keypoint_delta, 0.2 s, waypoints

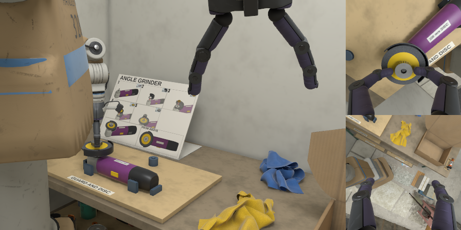R 104 81 466, 17 93 32, 98 -13 -16, 126, tips 0 -74 146, 0 74 147. L -236 424 1132, 0 100 0, 23 0 -97, 40, tips 0 28 130, 0 -28 130. Base. Camera 1316, 1 27 96, 100 -4 0

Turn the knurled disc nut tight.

R500500500i500500500 L500500500497500509503500491t500495500i500505500
